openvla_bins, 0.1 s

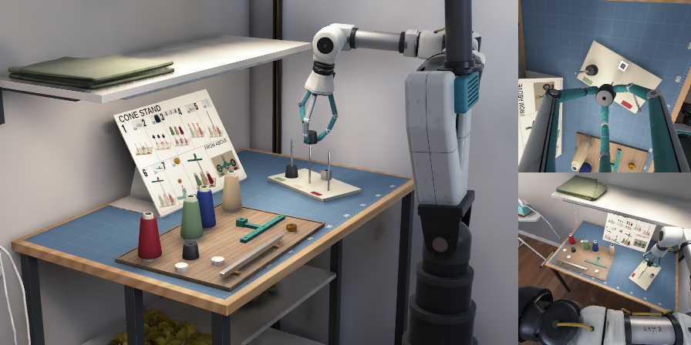R 150 -106 2411, -15 88 45, 56 45 -69, 31, tips 0 -19 198, 20 12 199, -20 13 199. Camera 772, 0 -96 -30

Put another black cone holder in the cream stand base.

128 134 130 128 128 128 24 128 128 128 128 128 128 128 128 128
